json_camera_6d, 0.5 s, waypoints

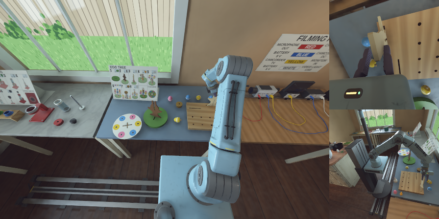R 397 -115 862, 50 55 67, -6 79 -61, 30. Base. Head 2 53. Camera 775, 0 -61 -80
{"arm": {"position": [0.397, -0.115, 0.862], "rotation": [0.862, -0.265, -0.432, -0.059, 0.793, -0.606], "gripper": 0.030}, "base": [0.000, 0.000, 0.000], "head": [0.035, 0.920]}

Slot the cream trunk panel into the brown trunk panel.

{"arm": {"position": [0.397, -0.114, 0.862], "rotation": [0.862, -0.261, -0.435, -0.069, 0.789, -0.611], "gripper": 0.001}, "base": [0.000, 0.000, 0.000], "head": [0.034, 0.920]}
